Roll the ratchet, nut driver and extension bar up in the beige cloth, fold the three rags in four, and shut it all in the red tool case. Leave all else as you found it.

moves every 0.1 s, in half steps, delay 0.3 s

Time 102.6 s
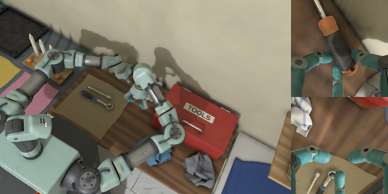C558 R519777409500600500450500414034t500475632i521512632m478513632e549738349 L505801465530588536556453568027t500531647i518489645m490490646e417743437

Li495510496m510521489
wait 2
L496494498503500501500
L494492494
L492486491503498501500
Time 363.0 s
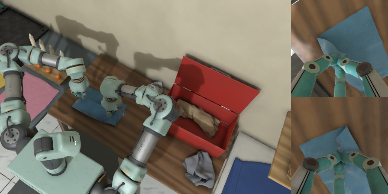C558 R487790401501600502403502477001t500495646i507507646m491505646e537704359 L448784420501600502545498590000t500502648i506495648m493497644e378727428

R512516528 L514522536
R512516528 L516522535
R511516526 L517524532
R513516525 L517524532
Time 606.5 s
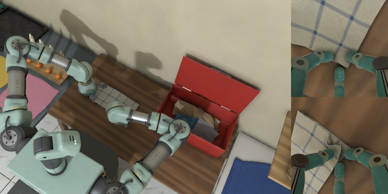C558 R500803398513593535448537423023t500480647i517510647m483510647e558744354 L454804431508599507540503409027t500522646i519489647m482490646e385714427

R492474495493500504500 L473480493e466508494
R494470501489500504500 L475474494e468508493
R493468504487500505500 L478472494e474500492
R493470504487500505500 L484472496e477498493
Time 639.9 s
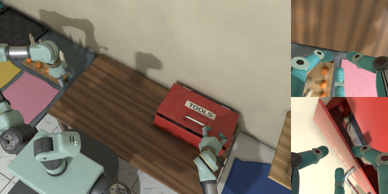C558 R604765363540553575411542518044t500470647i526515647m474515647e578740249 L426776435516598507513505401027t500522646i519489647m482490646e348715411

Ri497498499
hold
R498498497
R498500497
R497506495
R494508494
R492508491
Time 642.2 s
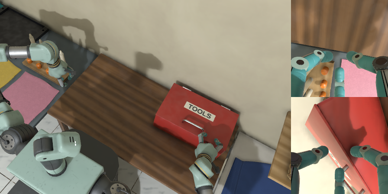C558 R601773359540553575411542518044t500470647i526515647m474515647e576739244 L426776435516598507513505401027t500522646i519489647m482490646e348715411

R488490479498500501500t500483500i515509500m485509500
R481486472497500502500
R478478467493500504500
R475472466488500507500
R475462470482502508500
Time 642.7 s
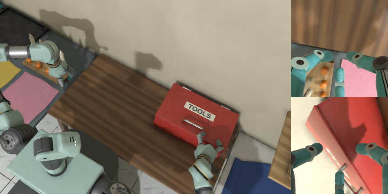C558 R600772356540554574411542517074t500455647i539523647m462522647e575737242 L426776435516598507513505401027t500522646i519489647m482490646e348715411

R475458478478500511500i501500500
R476452486475500513500
R478450490474500515500
R479452492474500515500
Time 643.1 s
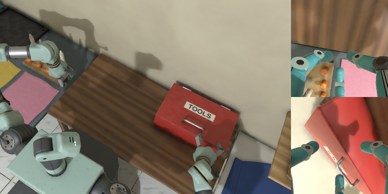C558 R595767351538562569409539514079t500453647i541524647m459524647e573735240 L426776435516598507513505401027t500522646i519489647m482490646e348715411

R482458492476498514500
R487468494482498508500
R490476494487498505500
hold
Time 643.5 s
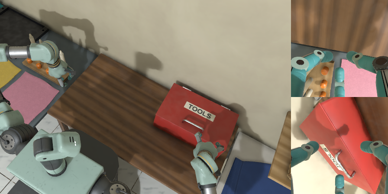C558 R592760349532575559406533509079t500453647i541524647m459524647e578738248 L426776435516598507513505401027t500522646i519489647m482490646e348715411

hold
hold
hold
hold
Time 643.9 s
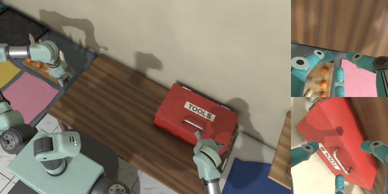C558 R591757348529579554405531506079t500453647i541524647m459524647e580739252 L426776435516598507513505401027t500522646i519489647m482490646e348715411

hold
R499498498500502500500
R499500498
hold
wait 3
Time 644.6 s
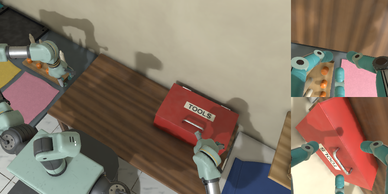C558 R591757348530579554405531507079t500453647i541524647m459524647e580740253 L426776435516598507513505401027t500522646i519489647m482490646e348715411

hold
hold
hold
hold
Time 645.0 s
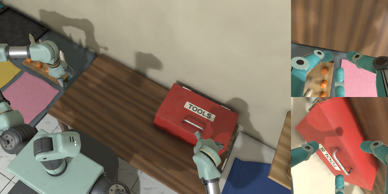C558 R591757348530579554405531507079t500453647i541524647m459524647e580740253 L426776435516598507513505401027t500522646i519489647m482490646e348715411

hold
hold
hold
hold
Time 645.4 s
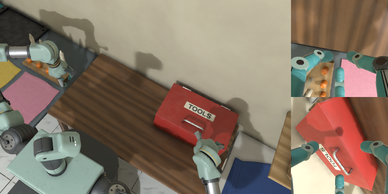C558 R591757348530579554405531507079t500453647i541524647m459524647e580740253 L426776435516598507513505401027t500522646i519489647m482490646e348715411

done
